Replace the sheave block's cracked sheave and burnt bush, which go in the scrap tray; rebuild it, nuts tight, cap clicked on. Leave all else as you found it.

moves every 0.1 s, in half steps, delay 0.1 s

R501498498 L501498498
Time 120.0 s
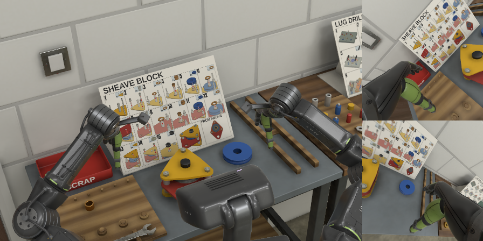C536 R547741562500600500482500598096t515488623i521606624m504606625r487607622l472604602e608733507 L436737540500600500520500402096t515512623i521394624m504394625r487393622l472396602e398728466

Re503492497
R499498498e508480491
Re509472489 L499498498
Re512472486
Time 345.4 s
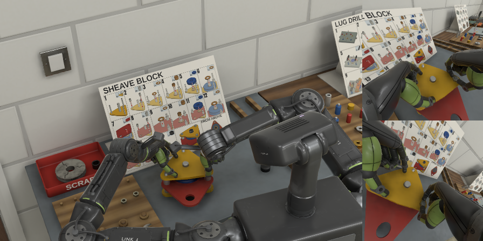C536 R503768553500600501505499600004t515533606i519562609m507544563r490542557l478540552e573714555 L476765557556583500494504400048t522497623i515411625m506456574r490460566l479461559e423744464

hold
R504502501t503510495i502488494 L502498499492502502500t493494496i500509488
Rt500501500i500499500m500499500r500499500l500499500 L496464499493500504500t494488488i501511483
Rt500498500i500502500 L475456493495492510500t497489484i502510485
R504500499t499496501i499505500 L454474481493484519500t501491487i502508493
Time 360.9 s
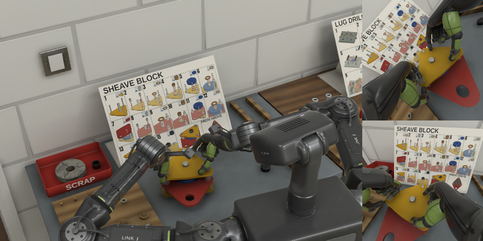C536 R495765560446583484468497595048t520504624i515590624m507544574r490540566l478539560e602730568 L472768547500600500494500400011t517472606i517434608m506457574r490460566l479461560e423742468

R499538498e490512501 L478500532e500496508
Re490514501 L454500512
L450498492
Rt493507500i496492500 L480502481
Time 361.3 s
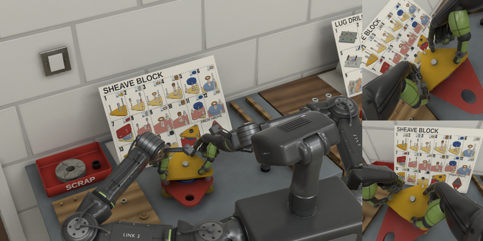C536 R495765560446583484468497595047t520505624i515591624m507544574r490540566l478539560e602730568 L467768550500600500494500400012t518473607i517434608m506457574r490460566l479461560e423741468

Rt494507500 L520502475
Rt494508500i497492500 L544502493
L546500515
Rt494509500 L519502528
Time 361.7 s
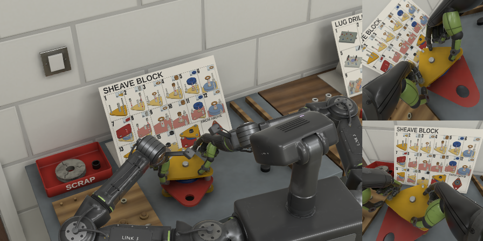C536 R495765560446583485468497595047t520504624i515590624m507544574r490540566l478539560e602730568 L471768547500600500494500400012t517472607i517432608m506457574r490460566l479461560e423741465

L478500532
Rt494509500i497491501 L454500514
L450500492
Rt494509500 L479502479t497497498
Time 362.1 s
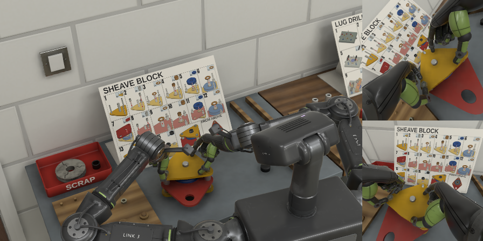C536 R495765559446583485468497595047t520505623i515591624m507544574r490540566l478539560e602730568 L467768550500600500494500400012t518473607i517434608m506457574r490460566l479461560e423742468

Rt494509500 L522502477t499499499
Rt494509500 L544500495
Ri497491500 L549500516
Ri497491500 L519502528
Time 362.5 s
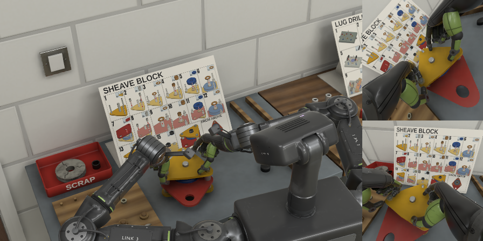C536 R495765560446583485469496595045t520506623i515590624m507544574r490540566l478539560e602730568 L471768547500600500494500400012t517471606i517432608m506457574r490460566l479461560e423742465

L476500530
Rt493508500 L454500512
L448500493t498499500
Ri497490500 L478504482t496498499
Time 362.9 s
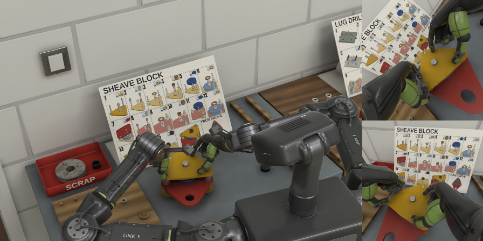C536 R495765560446583485469497595044t521507623i515590624m507544574r490540566l478539560e602730568 L466768549500600500494500400011t518472606i517434608m506457574r490460566l479461560e423742465

Ri497490500 L522504477t499499500e499494482
Ri497490500 L546500494e500490515
L548500514
L519502528t501500500
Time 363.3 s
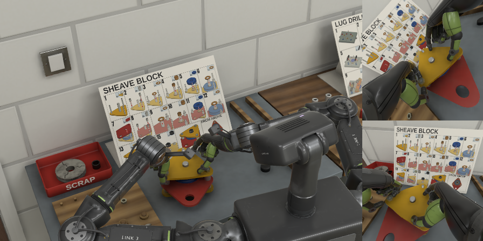C536 R495765560446583485469497595044t521507624i515589624m507544574r490540566l478539560e602730568 L471768547500600500494500400012t517471606i517433608m506457574r490460566l479461560e423741465

L476500532
L454500514
L450500492
L479502479t497496499
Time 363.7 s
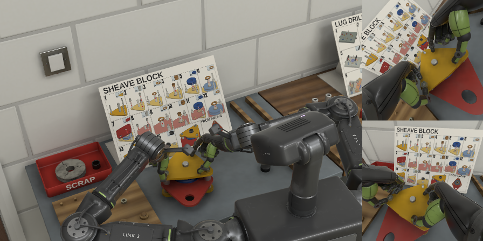C536 R495765560446583485469496595043t521508624i515590624m507544574r490540566l478539560e601730568 L467768550500600500494500400013t519474607i517434608m506457574r490460566l479461560e423741468

Rt493506500 L522502475
L546500492
L548500514t500501500
Rt496506500 L521500527
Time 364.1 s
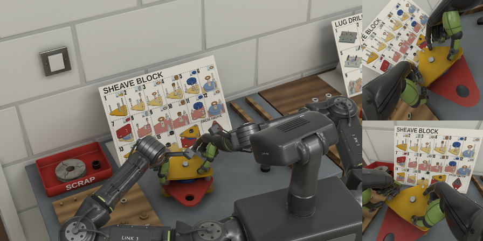C536 R495765560446583485469497595044t521508624i515589624m507544574r490540566l478539560e602730568 L471769547500600500494500400011t517471607i517432608m506457574r490460566l479461560e423741465

L478500532
Rt493506500 L454500514
Rt493505500 L450500494t498498499
L479502492
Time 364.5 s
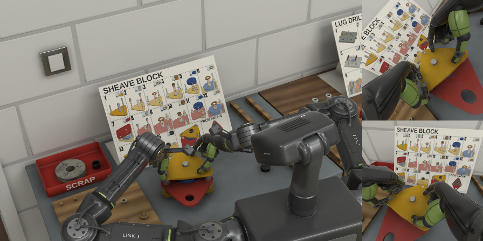C536 R495765560446583485468496595043t521508623i515590624m507544574r490540566l478539560e601730568 L467768550500600500494500400012t519473607i517434608m506457574r490460566l479461560e423742468

Ri498489500 L520502496
Rt496504500 L529500499
hold
hold
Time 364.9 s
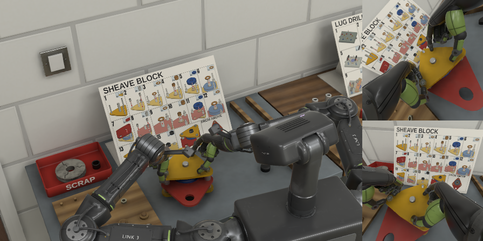C536 R495765560446583485469496595044t521507623i515589624m507544574r490540566l478539560e602730568 L469769548500600500494500400011t517471606i517434608m506457574r490460566l479461560e423742466

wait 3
Ri497491500
L507500502
L523500501
L521500508
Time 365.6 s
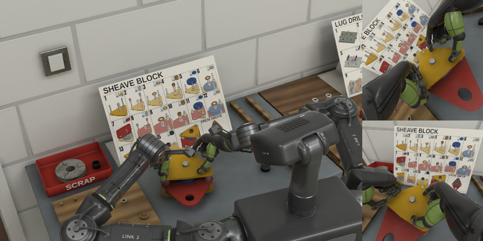C536 R495765560446583485469496595044t521507623i515589624m507544574r490540566l478539560e602730568 L470769548500600500494500400011t517471606i517434608m506457574r490460566l479461560e423742466

Ri496491501 L496500520
L469500520
L454502501
L460502485500498500500
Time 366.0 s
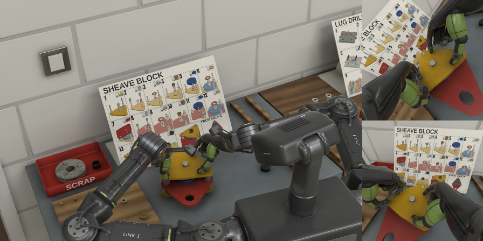C536 R495765560446583486469496595043t522508623i515590624m507544574r490540566l478539560e601730568 L469768550500600500494500400013t520474607i517434608m506457574r490460566l479461560e423742469

Ri496490500 L501504475
Rt495503501 L536502483e499494498
R501538498 L550500506e504488532
L538500522e505494544
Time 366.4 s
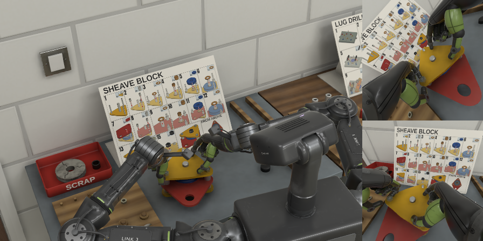C536 R495765560446583486469496595043t521508624i515589624m507544574r490540566l478539560e602730568 L471769547500600500495500400012t517471606i517433608m506457574r490460566l479461560e423741466

L497500532
Rt495502500 L463500524
L450502501
Rt495501500 L458502486
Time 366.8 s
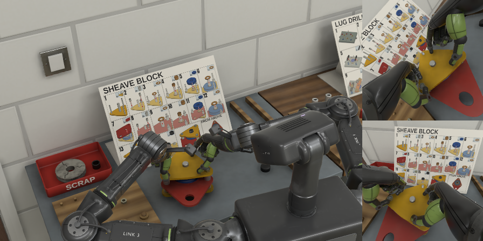C536 R495765560446583485468496595043t522509624i515589624m507544574r490540566l478539560e602730568 L469768550500600500494500400013t521474607i517434608m506457574r490460566l479461560e423741469

Ri497491499 L501502475
Rt495501500 L536500483
Rt494501500 L549500504
Ri497492500 L538500522
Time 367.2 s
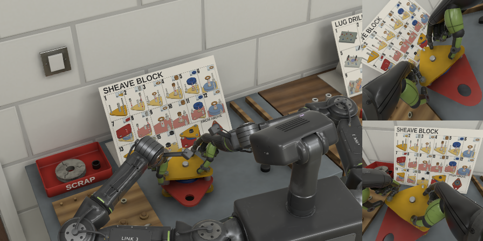C536 R495765560446583485468497595044t521507624i515588624m507544574r490540566l478539560e602730568 L469769547500600500495500400012t517471606i517432609m506457574r490460566l479461560e423741464

Rt494501500 L499500530i500503499
L465500523i500501500
Rt494501500i496493501 L452500500
Rt494500500 L458502486
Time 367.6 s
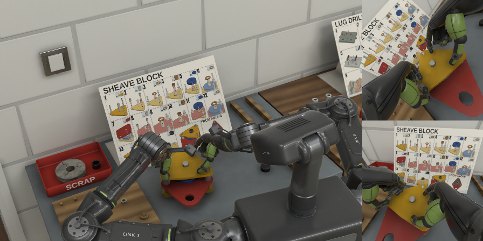C536 R495765560446583485468496595043t522508623i515589624m507544574r490540566l478539560e602730568 L467768550500600500495500400012t519473607i517435608m506457574r490460566l479461560e423742466

L501502477
Rt495499500 L536500483
L549500504
Rt495500500 L538502522e503494539
